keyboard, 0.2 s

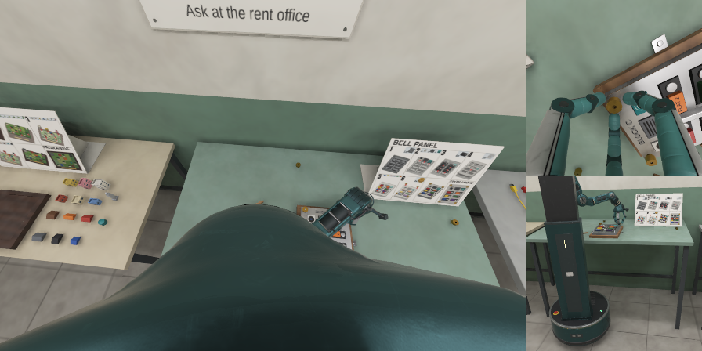R 356 795 242, 0 100 0, -91 0 -42, 31, tips 0 -24 152, 21 12 152, -20 12 152. Base. Head -7 62. Camera 1707, 0 88 47, 100 0 0

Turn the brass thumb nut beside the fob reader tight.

> x8 thumb 0 4 0 index -4 -2 0 middle 3 -2 0
